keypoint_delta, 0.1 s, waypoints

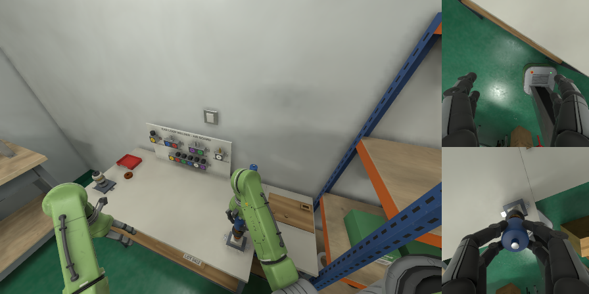R 78 644 316, 0 100 0, 76 0 -65, 22, tips 19 -19 147, 18 19 146, -18 20 146, -18 -21 146. L -394 608 231, 0 100 0, 99 0 12, 126, tips 18 74 147, 18 -74 147, -18 -74 147, -18 74 147. Base. Camera 859, 0 62 78, 100 0 0

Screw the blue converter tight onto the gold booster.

R500499500527500500473500501t500514495i502481493m502480492r502519493 L500500499 B500500501
